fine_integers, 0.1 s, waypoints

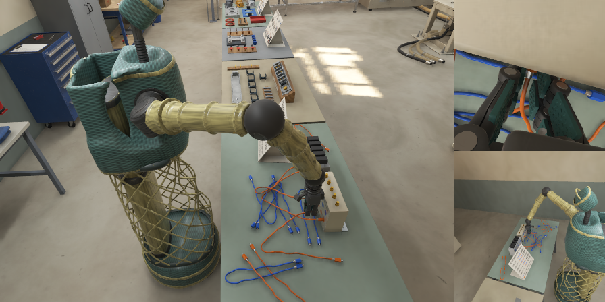R 720 -411 62, 6 -1 -100, -9 -100 1, 15. Base. Camera 307 -1196 1141, 4 76 -65, 99 -10 -5
72019,-41092,6163,31274,-1427,964,1457,0,0,0

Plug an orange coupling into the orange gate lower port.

72616,-41151,6163,31275,-1432,967,0,1,2,-1
